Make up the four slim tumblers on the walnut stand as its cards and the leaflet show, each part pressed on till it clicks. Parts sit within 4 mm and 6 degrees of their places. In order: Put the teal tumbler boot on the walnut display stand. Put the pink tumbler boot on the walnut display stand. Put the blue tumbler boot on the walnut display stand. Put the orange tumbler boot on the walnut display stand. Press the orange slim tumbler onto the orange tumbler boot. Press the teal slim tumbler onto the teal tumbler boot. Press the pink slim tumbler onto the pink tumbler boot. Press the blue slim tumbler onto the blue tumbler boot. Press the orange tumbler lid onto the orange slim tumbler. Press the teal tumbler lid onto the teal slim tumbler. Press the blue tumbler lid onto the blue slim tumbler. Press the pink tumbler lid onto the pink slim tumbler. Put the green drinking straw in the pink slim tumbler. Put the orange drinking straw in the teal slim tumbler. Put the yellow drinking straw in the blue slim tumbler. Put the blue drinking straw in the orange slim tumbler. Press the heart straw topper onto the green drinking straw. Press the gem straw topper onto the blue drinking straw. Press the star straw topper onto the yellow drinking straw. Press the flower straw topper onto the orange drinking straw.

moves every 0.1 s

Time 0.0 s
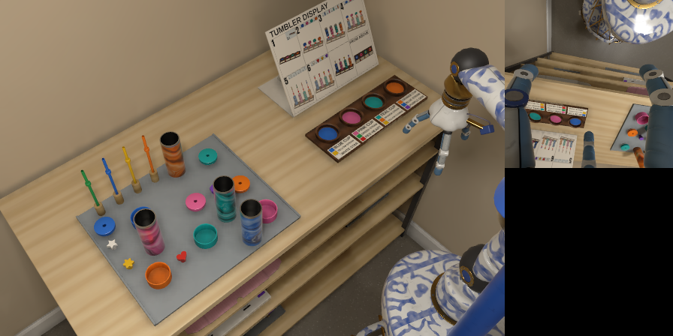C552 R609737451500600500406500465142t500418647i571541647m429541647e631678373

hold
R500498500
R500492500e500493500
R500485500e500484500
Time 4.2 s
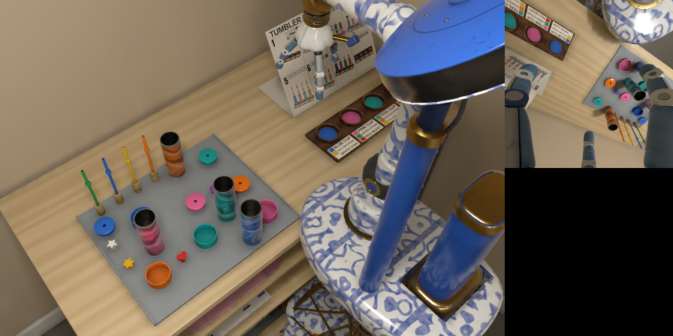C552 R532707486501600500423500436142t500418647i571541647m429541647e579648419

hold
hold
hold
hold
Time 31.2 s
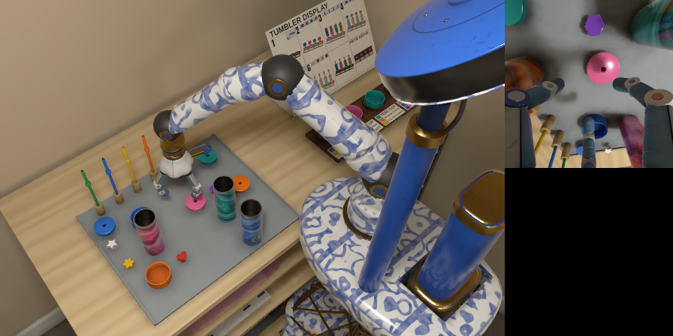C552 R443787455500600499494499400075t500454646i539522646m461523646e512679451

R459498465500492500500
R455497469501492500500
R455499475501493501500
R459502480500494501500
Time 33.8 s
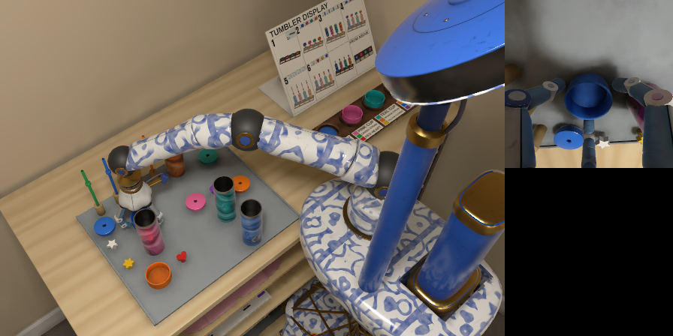C552 R417800440500600500507500400072t500456647i538522646m462522646e493709440

Rt500505500i496498500m504498500
Rt500505500i496498500m504498500
Rt500505500i496498500m504497500
Rt500505500i496498500m504497500
Rt500501500i499500500m500499500
Rt500504499i495497499m505497499
Rt500505499i494496499m506496499
Rm507496499
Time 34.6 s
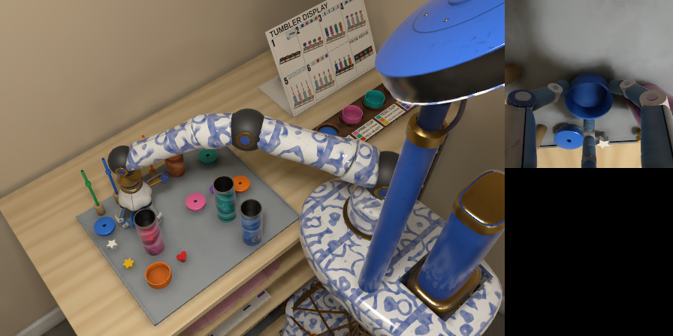C552 R417800440500600500507500400062t500462647i533520647m466520647e493709440

R501494500t500505499
R502486500
R508480503
R519480507500501500500
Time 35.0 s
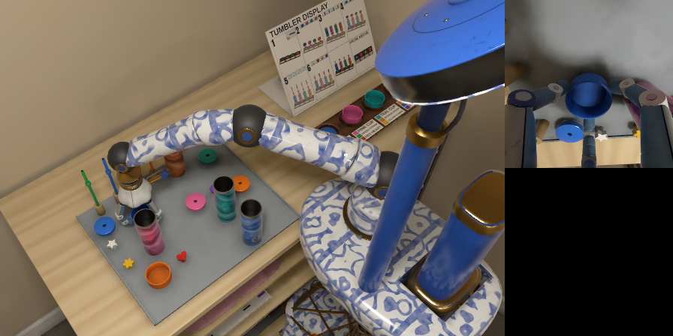C552 R418795440500600500507500400061t500462647i533519647m467520647e495704441

R531482513500503500500
R542486519500504499500
R546491525500504499500
R546494530500504499500
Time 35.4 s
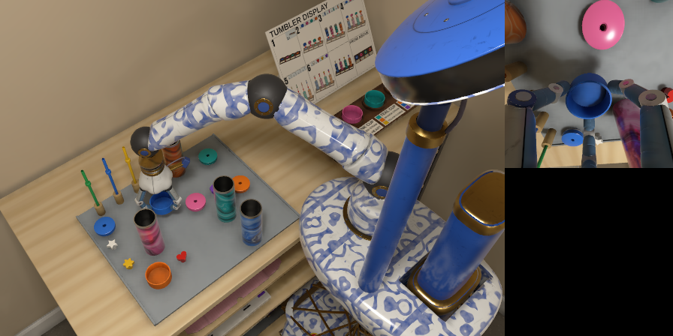C552 R434789448499600500502500400060t500462647i533518647m467520647e505686447

R543496535500504499500
R540498540500504499500
R537499544500504499500
R536500544500504499500
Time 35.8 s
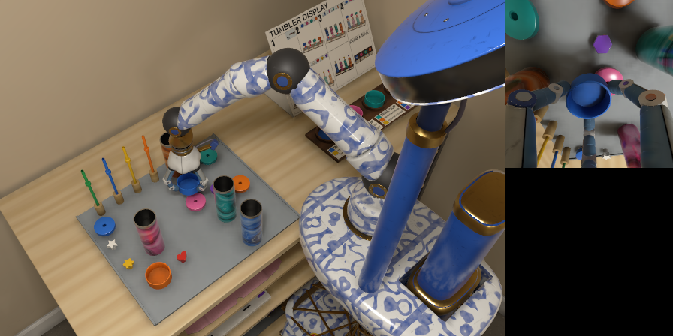C552 R451788464499600500496500400060t500463647i533518647m467519647e516677455

R538500541500504499500e521488514
R542499537500504499500
R545498533500504499500
R548498530500505499500
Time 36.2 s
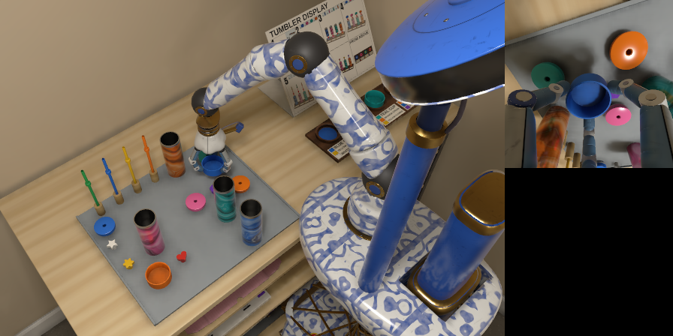C552 R468788480500600500491500400059t500463647i533518647m467519647e527671460

R549498527500505499500i494498498m505496498
R551498525500504500500
R550497523500504500500
R551497523500504499500
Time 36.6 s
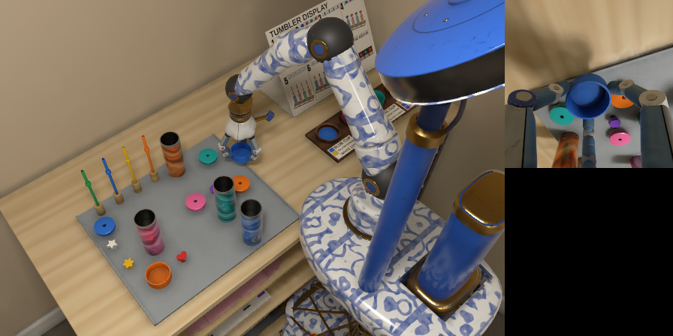C552 R489787491499600500484500401059t500463647i532519646m467518646e539665463

R551497522500504499500
R552497522500504499500
R552497521500504499500i496498499m505498499
R552496522500504499500
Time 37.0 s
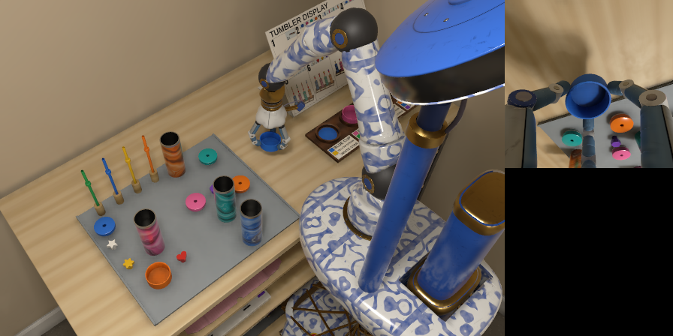C552 R511786500499600500478500402059t500463646i532519646m467518646e551661465

R552496522500504499500
R552496522500504499500
R551496522500504500500
R551497523500504500500
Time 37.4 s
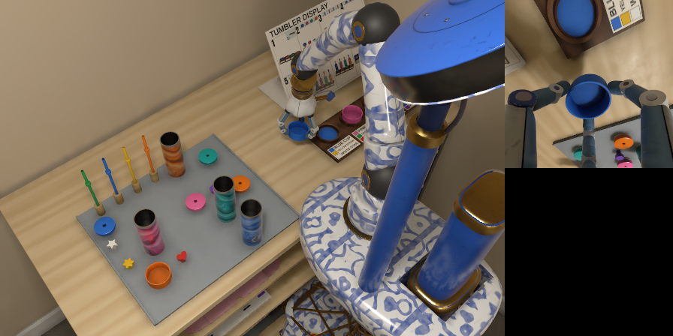C552 R533784510499600500472500404059t500463646i532519646m467519646e562659466

R550499523500504499500
R546501522500504499500e514502506
R537504518500503499500
R525508512500502499500
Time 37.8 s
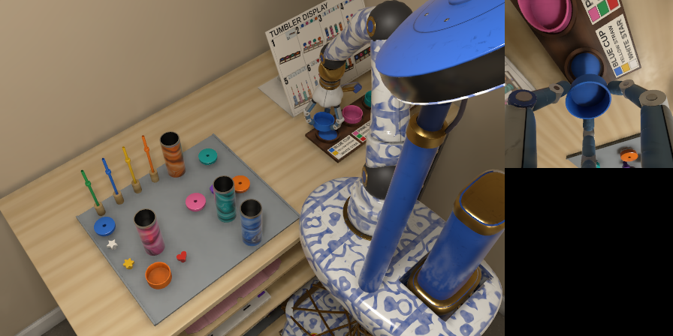C552 R552785519500600499467499405059t500463646i532519646m467519646e569660469

R514509507
R506505503
hold
hold
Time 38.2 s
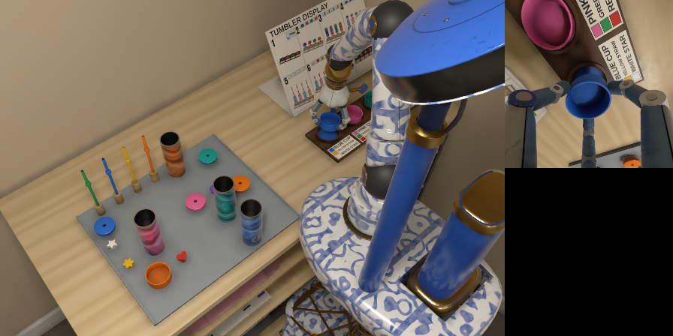C552 R556787520500600499467500406059t500463646i532519646m467519646e570661471

hold
R500511500i496497499m506499499
R500521499
R499522500
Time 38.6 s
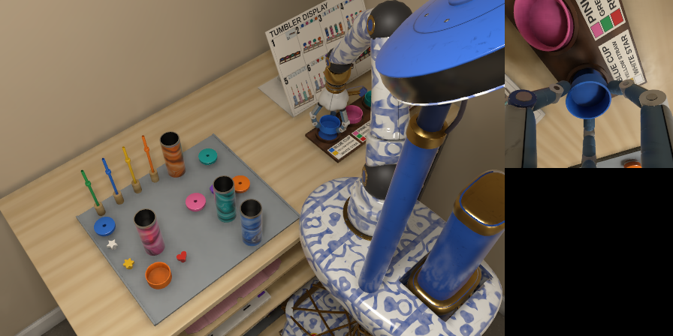C552 R556792520500600499466499406059t500463646i533518646m468519646e570663474

R499517500
R500514500
R501512500m505497499
R500507500
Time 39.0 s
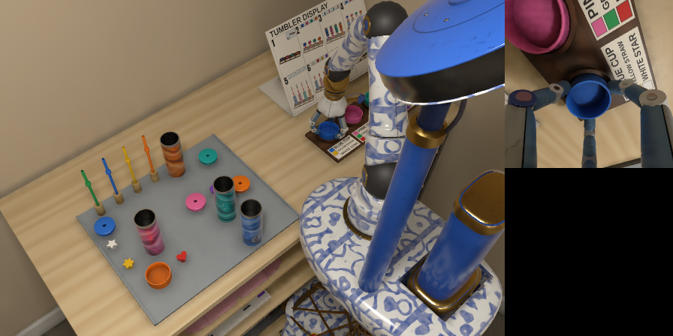C552 R556798520500600499467500406059t500463646i533518646m468520646e569667478

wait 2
Rt500502500i497499500m502498500
Rt500501500i499500500m500500501
Rt500499500i501501500m499501500
Rt500498500i502501500m498501500
Rt500497500i502501500m497502500
Rt500496500i503502500m497502500
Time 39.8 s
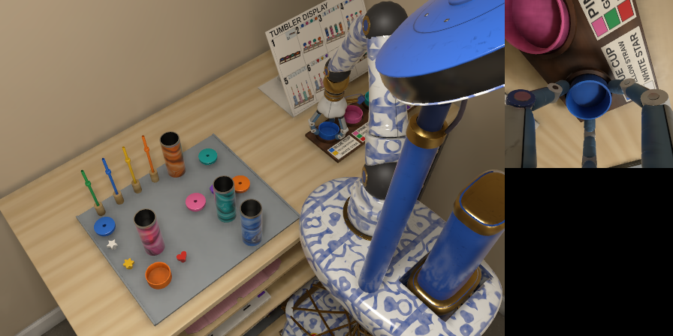C552 R555798520500600500467500406061t500461646i534518645m467520646e569667478

Rt500493500i507505501m493504501
Ri508506501m491504501
Ri509506501m490504501
Ri504503500m490504501
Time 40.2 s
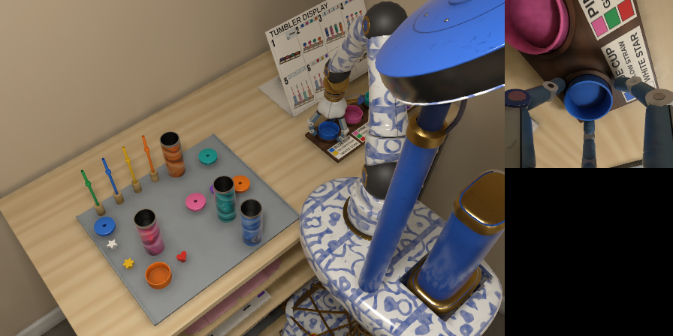C552 R555799520500600500467500406078t500455646i542524646m459524646e569667479

Ri499500500m499500500
Rm502498500
hold
Rm502499500
hold
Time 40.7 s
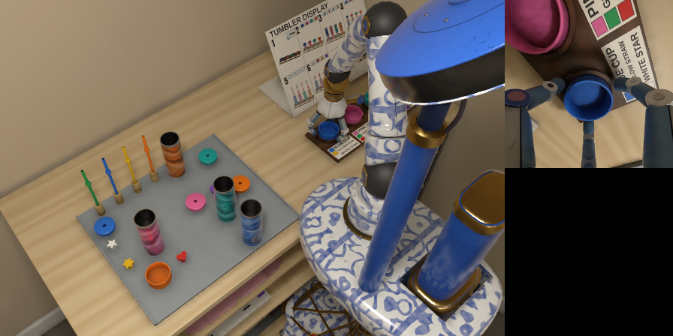C552 R555799520500600500467500406077t500455646i540523646m459523646e569667478

R500495500
R500486500
R500479496
R500478491
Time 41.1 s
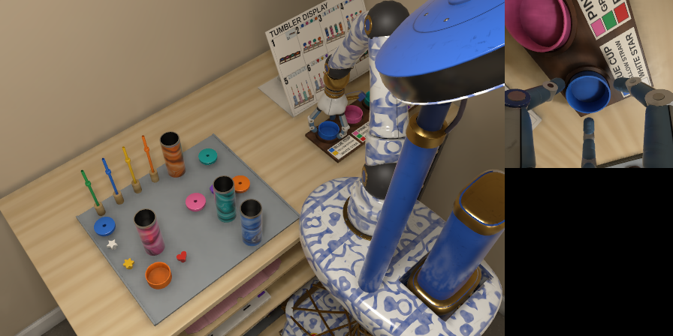C552 R555794520500600500466500406076t500455646i540523646m460523646e570664475

R497479480
R492482466
R485483456
R477485453
